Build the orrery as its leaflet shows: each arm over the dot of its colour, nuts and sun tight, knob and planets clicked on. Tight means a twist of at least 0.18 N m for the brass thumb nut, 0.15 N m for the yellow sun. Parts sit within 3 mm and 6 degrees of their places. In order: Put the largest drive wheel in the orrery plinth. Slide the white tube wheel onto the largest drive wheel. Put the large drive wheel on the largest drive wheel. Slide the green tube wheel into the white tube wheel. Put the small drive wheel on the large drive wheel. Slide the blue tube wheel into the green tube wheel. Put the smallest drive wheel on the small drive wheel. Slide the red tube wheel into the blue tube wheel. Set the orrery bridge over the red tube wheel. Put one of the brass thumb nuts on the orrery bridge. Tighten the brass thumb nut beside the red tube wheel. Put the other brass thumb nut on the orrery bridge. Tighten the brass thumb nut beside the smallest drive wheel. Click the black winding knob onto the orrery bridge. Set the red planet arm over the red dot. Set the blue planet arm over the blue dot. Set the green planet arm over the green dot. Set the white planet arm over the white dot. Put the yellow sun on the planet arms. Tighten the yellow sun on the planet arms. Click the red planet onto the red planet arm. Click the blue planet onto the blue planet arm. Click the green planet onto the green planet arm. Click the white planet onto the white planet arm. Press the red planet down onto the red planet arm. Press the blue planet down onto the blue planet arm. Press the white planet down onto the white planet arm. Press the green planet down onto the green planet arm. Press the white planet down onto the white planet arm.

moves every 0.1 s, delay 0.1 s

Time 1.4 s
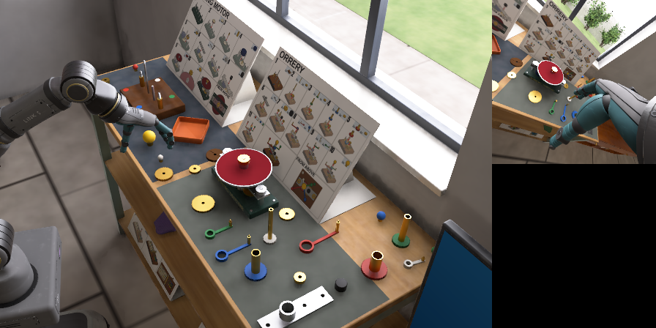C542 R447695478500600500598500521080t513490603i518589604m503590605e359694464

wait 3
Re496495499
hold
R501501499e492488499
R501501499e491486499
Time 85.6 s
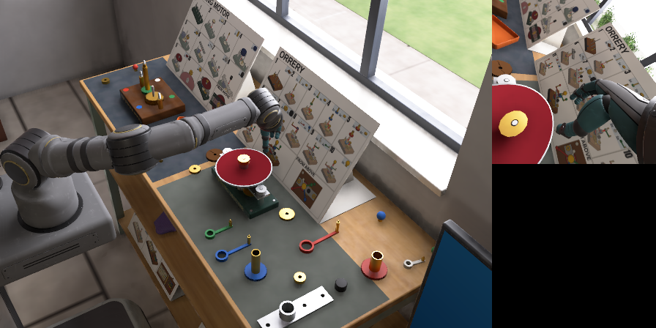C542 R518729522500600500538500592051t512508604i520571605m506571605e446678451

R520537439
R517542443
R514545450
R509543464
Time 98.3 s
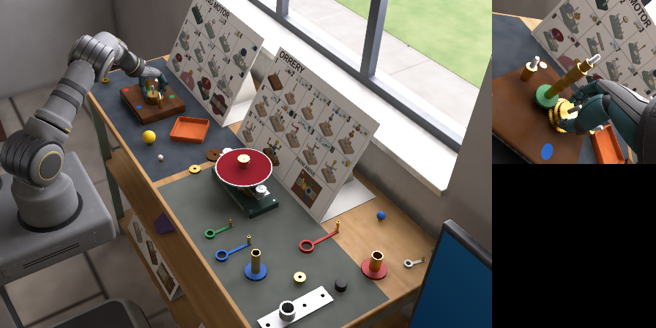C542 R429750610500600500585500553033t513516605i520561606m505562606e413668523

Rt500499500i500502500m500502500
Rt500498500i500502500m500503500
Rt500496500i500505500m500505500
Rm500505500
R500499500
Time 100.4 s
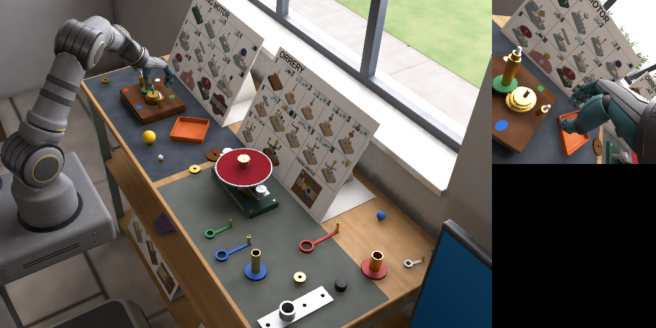C542 R438732593500600501588499547034t513516604i520563605m505563605e414648505

R531491433499508501500m500501500
R531494433499508500500
R532496433499509500500
R532498433500509500500
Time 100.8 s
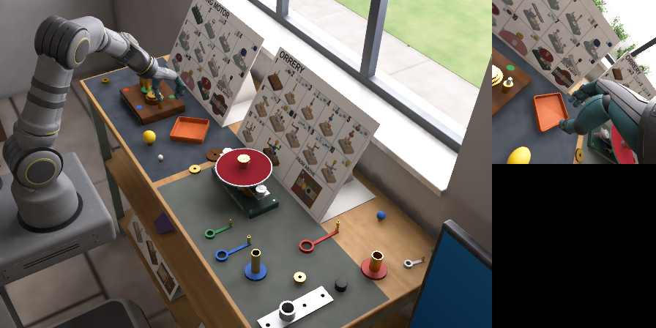C542 R448728570500600500592500539035t513515604i520564605m506563605e410640491

R531499433500509500500
R531501433500508500500
R531502434499508500500
R531503434499508500500
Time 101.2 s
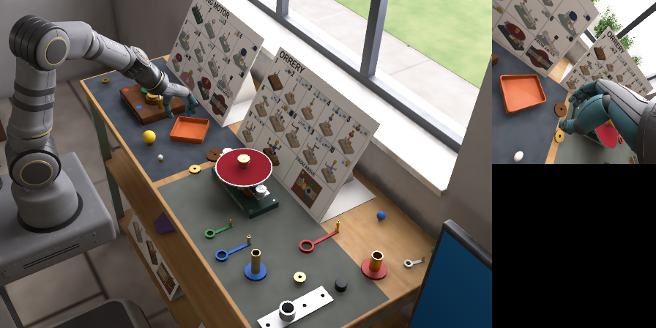C542 R458727548500600501595500530035t513515604i520564605m506563605e402635482

R531503434499508500500
R531504434500508500500
R531505434500508500500
R531506434500508500500
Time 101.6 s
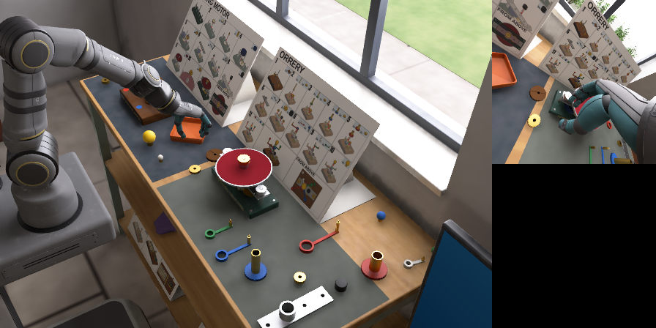C542 R468728527500600500598500522035t513515604i520564605m506563605e397633477

R531506434499508500500
R531507434499508500500
R531507434500508500500
R531508435500509500500
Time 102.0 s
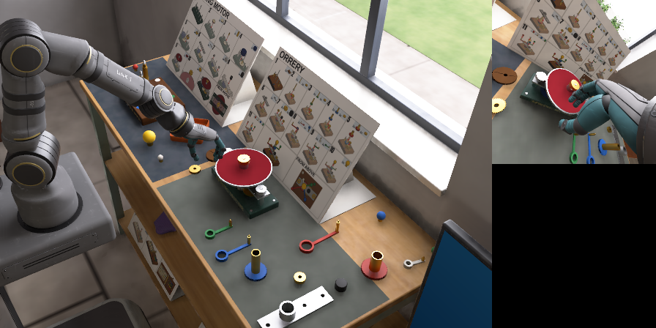C542 R478730506500600500599500513035t513515604i520564605m506563605e398633475

R531508434500509500500
R531509434499508500500
R531509434499508500500
R532509434500508500500
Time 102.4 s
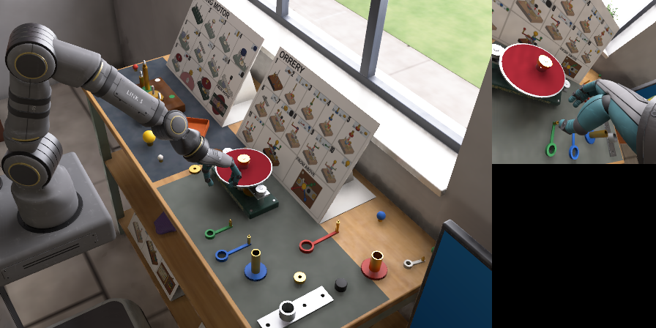C542 R488733486500600500600500504035t513515604i520564605m506563605e404634471

R531509434500508500500
R531510435500508500500
R530511436500508499500
R528511439500507499500e521519463
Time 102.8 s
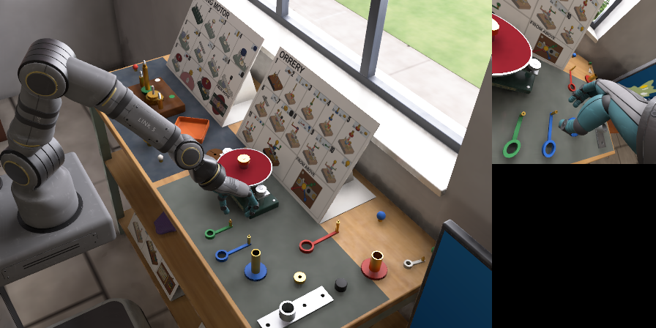C542 R498737465499600500600501495035t513515604i520564605m506563605e413638462

R524510448500506499500e517518468
R518508460500505500500e513515474
R511505476e508510486
R505503488e504505494
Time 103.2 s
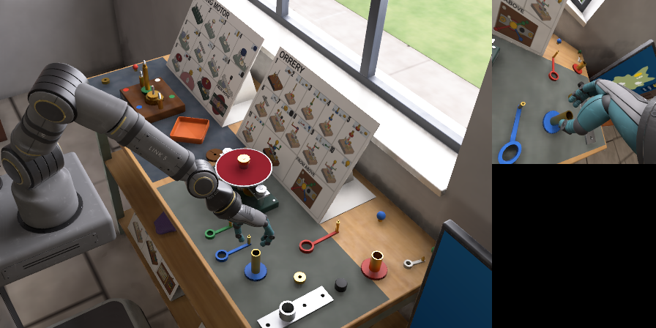C542 R506740447500600501599500488035t513515604i520564605m506563605e419644451

Re501501499
hold
hold
hold
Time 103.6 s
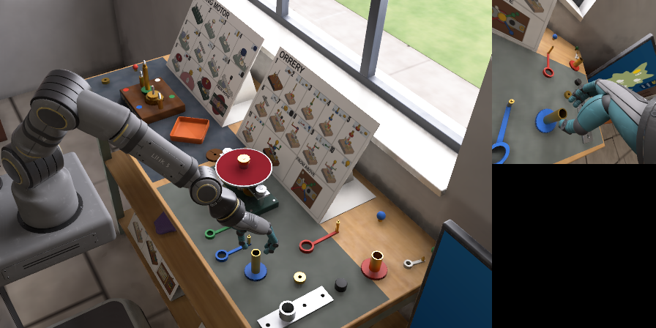C542 R507741444500600500599500486035t513515604i520564605m506563605e420645449

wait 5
R501500501
hold
hold
R500500501
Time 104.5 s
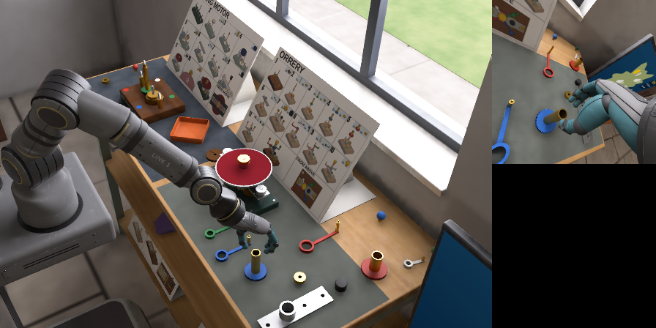C542 R507741445500600500599500486035t513515604i520564605m506563605e420645450

hold
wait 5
R500511500
R500521500
R500529501
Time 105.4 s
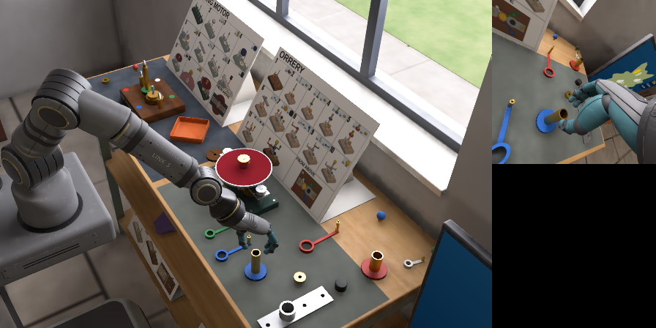C542 R507742445500600500599500487035t513515604i520564605m506563605e420645450

R501527501t500502500i500498500m500498500
R501520500t500504500i500496500m500495500
R501511500
Rt500503500i500496500m500495500
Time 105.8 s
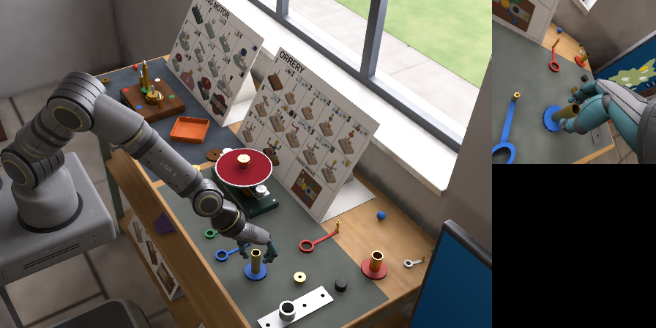C542 R507750445500600501599501487030t513518604i520561605m505560605e426648452

Rt500503500i500496500m500495500
Rt500503500i500496500m500495500
Ri500496500m500495500
R500500500t500503500i500496500m500495500
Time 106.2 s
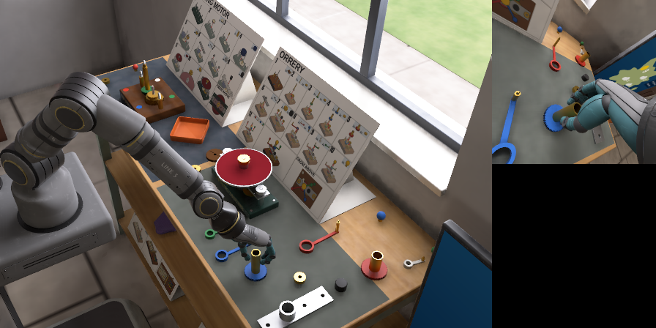C542 R507751445500600500599500486022t513521604i520556605m505554605e426648453

Rt500503500i500496500m500495500
Rt500503500i500496500m500497500
Rt500499500i500496500m500500499
Ri500496500m500501499
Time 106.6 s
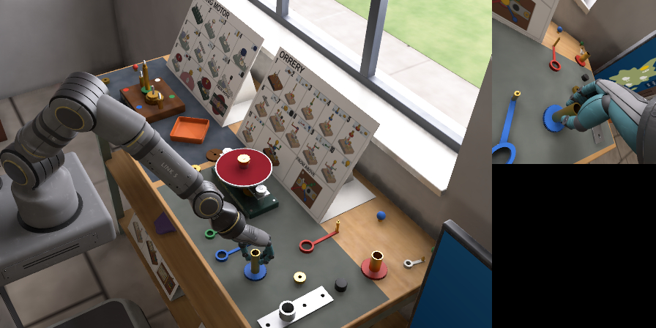C542 R507751445500600500599500487016t513522604i520552605m506551606e426648453

Rt500503500i499500500m500497499
R500494501t500509498i499499499m500495499
R499485503
R495472510499498500500t501509498i500497499m499495498
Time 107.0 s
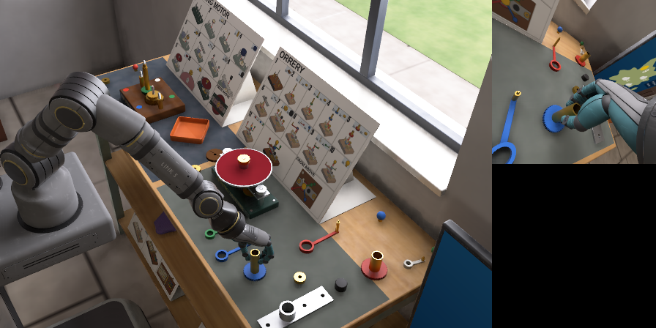C542 R507751445500600500599501486015t513523604i519551605m506551605e426648453

R490461523500495500500t500509498i500496499m499494498
R483456536500491500500t500510498
R478457548500489500500t500511497i499495498m500493497
R474462555500487500500t500512497
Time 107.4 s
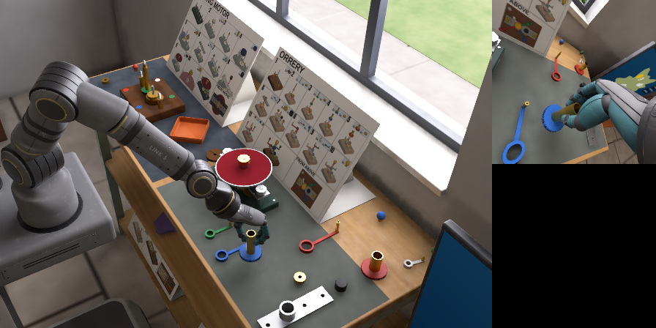C542 R504739452500600500600500492014t513524604i520551605m505550606e419643453

R472467560500486500500
R471472562500485500500e466485515
R470475564500485501500
R472479560500486501500
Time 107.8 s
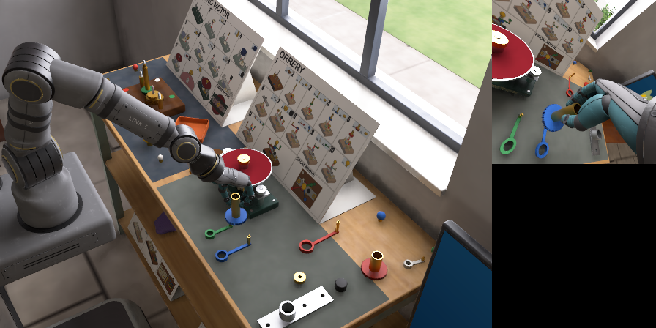C542 R495728471501600500600499507014t513524604i520551605m505550605e407636458

R475482554500488501500
R478486547501489501500
R480488545501490501500
R478489547501489501500e486498500
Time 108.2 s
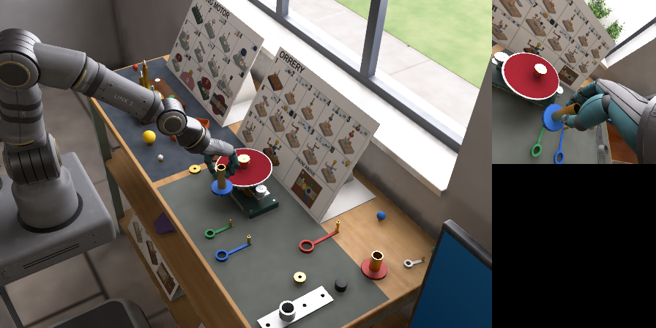C542 R487722488500600500598500520014t513524604i520551605m505550605e398633465

R476487550500488501500
R473485556500487500500
R471484561500486500500
R470485565500485500500
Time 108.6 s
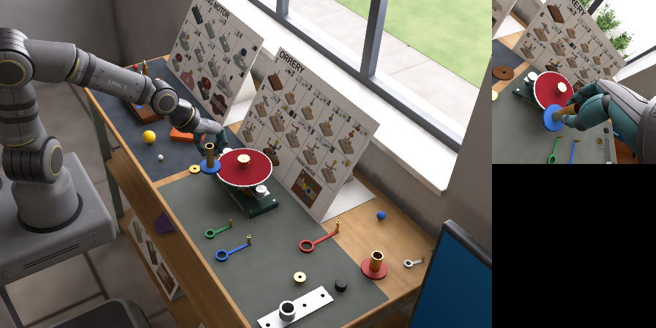C542 R480719501500600500595500531014t513524604i520551605m505550605e394633465

R469485566501485500500
R469486566501484500500e504500503
R468487566501485500500e505499509
R469488566500484500500e505499516
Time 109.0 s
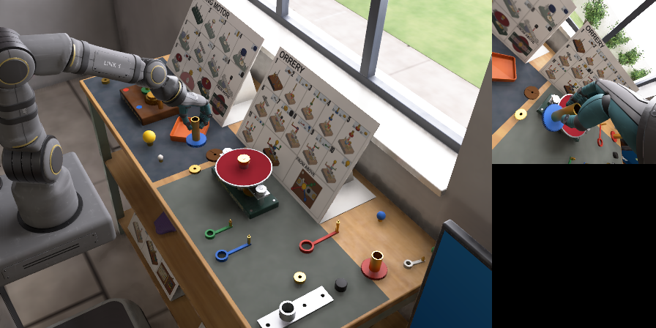C542 R469714524500600500588500548014t513524604i520551605m505550605e393633465

R468490566500485501500e502499524
R469490566501485501500
R469490566501485501500m499492496
R469491566501485500500
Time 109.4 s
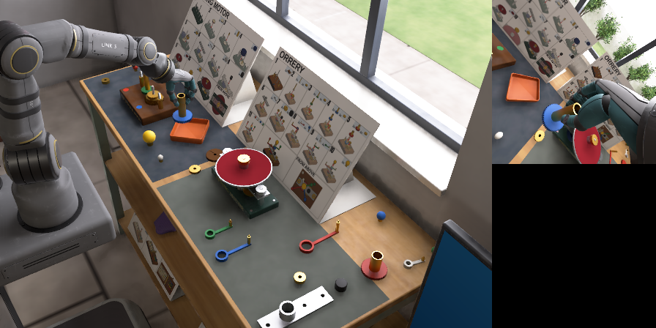C542 R459711546500600499579501561014t513524604i520551605m505550605e394632471

R469492566501484500500
R469493567501484500500
R469494567501484500500
R469495566500485500500e483516548
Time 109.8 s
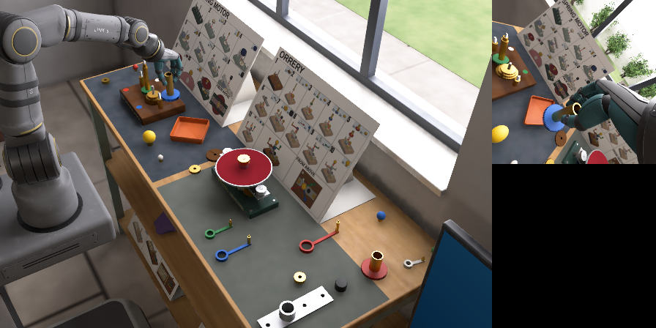C542 R449708567500600499567500574013t513524604i520550605m505550605e389634486

R469497566501485500500e482520548
R469498566501485500500e482525549
R469499566501484500500e486529547
R469500566501484500500e489533547
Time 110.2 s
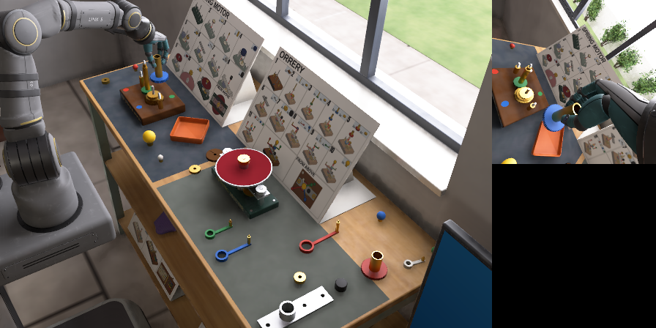C542 R439707588500600499554500584013t513524604i520550605m505550605e383640501

R470503566501484500500e493537546
R471507564501485500500t499513496i500496499e496541545
R473512561501486501500e501545543
R478517547501489501500e502540534
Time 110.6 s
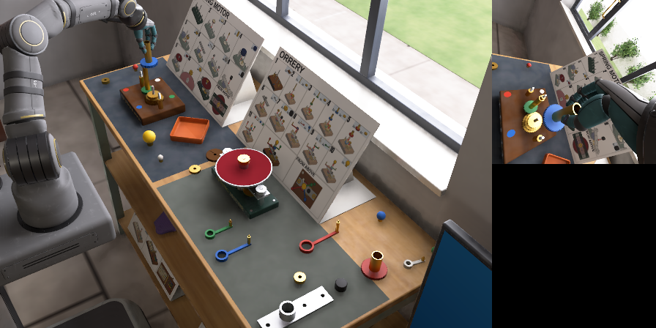C542 R428708610501600499539500592013t513524604i520550605m505550605e380651516

R486521532501493501500
R493517516501496500500
R499510506
hold
